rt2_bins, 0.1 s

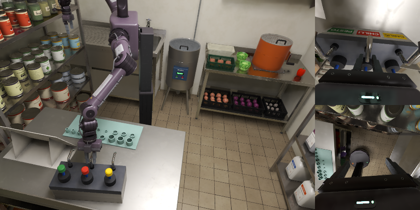R 484 -240 504, 0 0 -100, 0 -100 0, 110. L 210 775 185, 4 33 -94, -99 12 0, 26. Base. Camera -27 1449 1109, -10 -77 -63, -99 9 6

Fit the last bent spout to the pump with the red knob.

0 128 128 128 128 128 128 0 128 128 131 128 128 128 195 128 128 128
